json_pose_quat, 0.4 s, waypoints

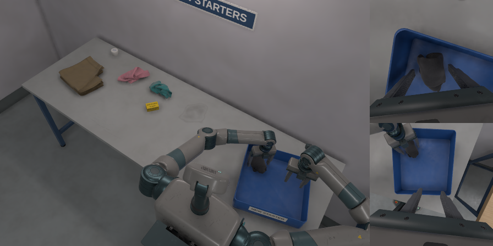R 500 -264 318, 9 1 -100, 15 -99 0, 60. L 688 -57 33, 0 0 -100, 65 -76 0, 109. Base. Camera -343 -183 1565, 53 34 -78, 56 -83 2
{"right": {"position": [0.500, -0.264, 0.318], "rotation": [0.002, -0.996, -0.073, -0.044], "gripper": 0.060}, "left": {"position": [0.688, -0.057, 0.033], "rotation": [0.000, 0.938, 0.345, -0.001], "gripper": 0.109}, "base": [0.000, 0.000, 0.000]}

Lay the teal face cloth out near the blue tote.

{"left": {"position": [0.676, -0.054, 0.139], "rotation": [0.001, 0.958, 0.288, 0.000]}}
